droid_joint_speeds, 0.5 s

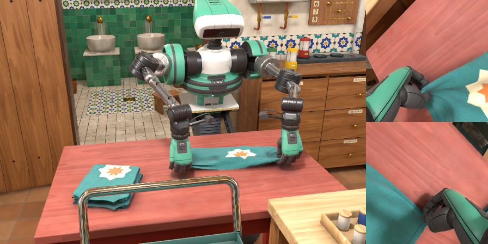R joints -61 147 50 62 119 -72 21, 593 -268 26, -62 3 -79, 79 -3 -62, 0, tips 15 44 122, 19 58 125, 4 57 125, -12 52 122, -28 54 109. L joints 94 10 -76 41 74 -91 27, 630 90 30, -59 3 -81, -81 4 59, 0, tips 17 -46 122, 21 -60 126, 4 -57 125, -13 -52 122, -28 -55 109. Torso joints 173. Base. Camera 1726 -507 644, -91 19 -36, 21 98 -1

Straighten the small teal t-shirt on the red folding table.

[0.02, -0.03, -0.01, 0.06, -0.03, 0.05, 0.03, 1.00, 0.000, -0.002, 0.002, 0.000, 0.000, 0.000, 0.000, 0.000, 0.000, 0.000, 0.000, 0.000, 0.000, 0.000, 0.000, 0.00, 0.00, 0.00, 0.00, -0.01, 0.02, 0.00, 1.00, -0.001, 0.002, 0.001, 0.000, 0.000, 0.000, 0.000, 0.000, 0.000, 0.000, 0.000, 0.000, 0.000, 0.000, 0.000, 0.000, 0.000, 0.000, 0.000]
